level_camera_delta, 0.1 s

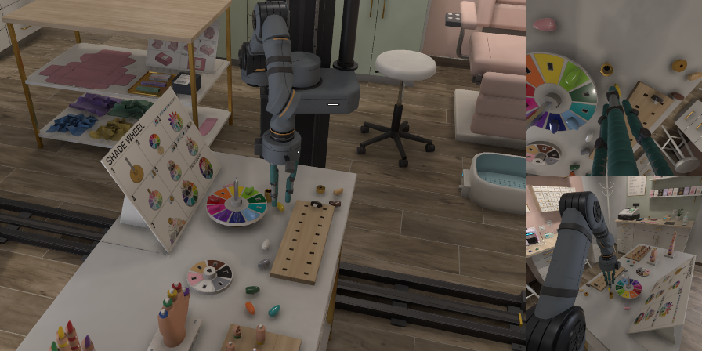R 55 933 1247, -1 100 0, 56 1 83, 32. Base. Camera 985, 1 57 82, 100 -1 0

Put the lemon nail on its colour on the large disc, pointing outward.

R502509515500503499500 B500500500
